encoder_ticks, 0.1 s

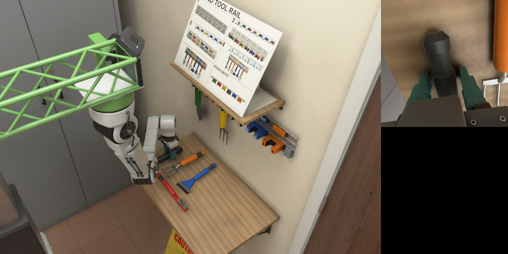R joints -15 11 -38 84 7 -93 52, 675 273 16, 0 0 -100, 2 -100 0, 48. Torso joints 595. Base. Camera 54 -841 1375, 41 61 -68, 83 -56 0
1873,2177,1616,3008,2128,986,2640,48,595,0,0,2048

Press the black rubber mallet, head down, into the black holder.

1875,2175,1616,3009,2127,987,2633,8,595,0,0,2048
